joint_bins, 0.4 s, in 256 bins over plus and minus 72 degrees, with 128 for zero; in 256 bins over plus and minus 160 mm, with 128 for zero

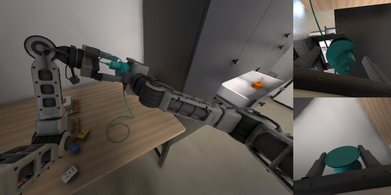R joints 62 11 -74 107 -7 -57 3, 514 134 421, 82 56 -9, -32 33 -89, 78. L joints 38 20 6 113 -110 98 139, 490 163 439, 48 -75 -46, 88 39 28, 110. Torso joints 445. Base. Head 6 42. Camera 123 9 625, 74 7 -67, 10 -100 0

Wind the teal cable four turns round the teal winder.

145 132 129 125 178 129 110 159 127 138 121 128 135 118 46 255 127 128 128 128 128 128
